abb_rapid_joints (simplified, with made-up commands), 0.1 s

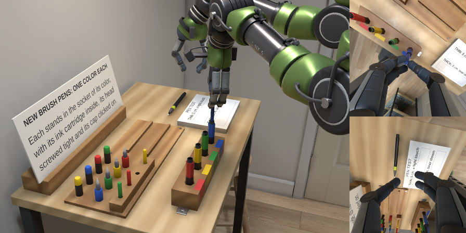R joints 19 2 99 23 -68 144, 525 -333 139, 0 1 -100, -97 -25 0, 30, tips 0 -24 145, 12 23 147, -12 23 146. L joints -45 2 102 8 -71 162, 393 -97 154, 0 11 -99, 47 -88 -10, 0, tips 0 8 146, 12 -11 147, -12 -6 146. Torso joints 822. Base. Camera 194 777 585, 29 -83 -47, -94 -33 1
T_ROB_R: MoveAbsJ [19.1,2.4,98.8,22.9,-68.0,144.1], v10, fine, tool0;
T_ROB_R: g_MoveTo 30.0;
T_ROB_R: Set_thumb [0.0,-24.3,145.3];
T_ROB_R: Set_index [11.5,22.8,146.9];
T_ROB_R: Set_middle [-11.5,22.9,146.3];
T_ROB_L: MoveAbsJ [-45.2,2.4,102.4,7.5,-71.2,161.7], v10, fine, tool0;
T_ROB_L: g_MoveTo 0.0;
T_ROB_L: Set_thumb [0.0,7.9,145.6];
T_ROB_L: Set_index [11.5,-10.8,147.2];
T_ROB_L: Set_middle [-11.5,-6.0,146.0];
Set_torso [822.4];
Set_base [0.0,0.0,0.0];

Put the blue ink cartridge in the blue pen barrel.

T_ROB_R: g_MoveTo 30.3;
T_ROB_R: Set_index [11.5,23.4,146.8];
T_ROB_R: Set_middle [-11.5,23.0,146.2];
T_ROB_L: MoveAbsJ [-45.2,2.0,100.3,7.6,-68.6,161.4], v100, fine, tool0;
T_ROB_L: Set_thumb [0.0,5.0,144.4];
T_ROB_L: Set_index [11.5,-5.0,145.5];
T_ROB_L: Set_middle [-11.5,-5.9,146.0];
Set_base [0.1,0.1,0.0];
